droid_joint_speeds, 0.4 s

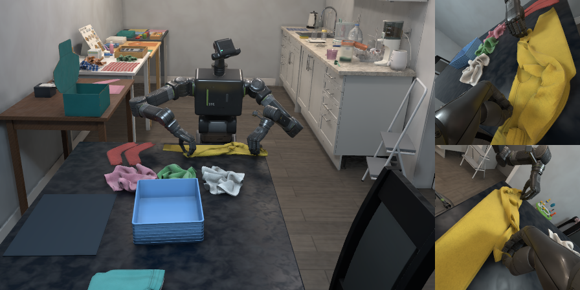R joints 90 44 -74 83 110 -73 -56, 560 -166 775, 0 1 -100, 0 100 1, 0, tips 16 42 122, 21 56 125, 4 57 124, -13 53 122, -28 56 109. L joints 59 39 -30 106 66 -84 -8, 543 173 777, 0 -1 -100, -64 77 -1, 0, tips 13 -45 123, 18 -52 126, 4 -48 125, -12 -47 122, -28 -49 109. Torso joints 134. Base. Camera 2601 -64 1632, -93 2 -37, 2 100 2

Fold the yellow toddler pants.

[0.02, 0.02, 0.05, 0.02, 0.05, -0.03, 0.01, 1.00, 0.000, 0.000, 0.000, -0.001, -0.005, 0.000, 0.002, -0.004, -0.001, 0.000, -0.004, 0.000, 0.000, -0.005, 0.000, 0.00, 0.00, 0.00, 0.00, 0.00, 0.00, 0.00, 1.00, 0.000, 0.000, 0.000, 0.000, 0.000, 0.000, 0.000, 0.000, 0.000, 0.000, 0.000, 0.000, 0.000, 0.000, 0.000, 0.000, 0.000, 0.000, 0.000]
